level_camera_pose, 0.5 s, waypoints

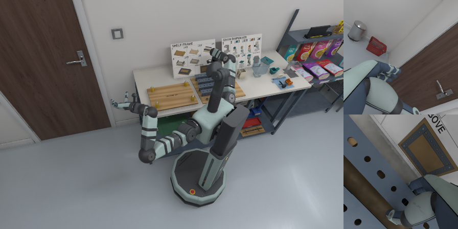R 421 1223 1485, 17 76 -63, -21 65 73, 19, tips 13 22 105, 18 53 106, 4 54 105, -10 56 102. L -274 899 866, -39 5 92, 86 -34 39, 81, tips 13 10 103, 18 -89 104, 3 -89 105, -11 -90 102. Base. Camera 2081, 3 77 64, 100 -4 0
R605806621517576437479565573019t500500500i500500500m500500500r500500500 L432725467461505592586466539081t500500500i500500500m500500500r500500500 B500500500

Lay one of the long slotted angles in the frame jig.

R605806621518575436479566572010t499503500i500497500m500491500r500491500
